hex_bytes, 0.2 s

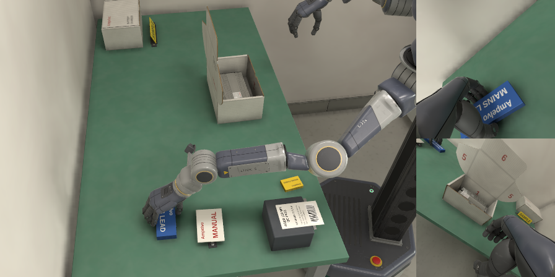R 341 810 1298, 1 100 -1, -99 1 -13, 50, tips 15 14 124, 21 79 126, 4 79 125, -12 80 121, -27 82 109. L -134 1002 660, 0 100 0, 99 0 11, 57, tips 15 -12 124, 21 -86 125, 4 -82 126, -13 -83 122, -27 -83 111. Base. Camera 1019, -1 72 69, 100 1 0

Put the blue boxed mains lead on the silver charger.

8008008008008008007A48008008008008008008008008008008008008008008008008008008008008006EA8007E38008008008008007D7801800826800800800800800800800
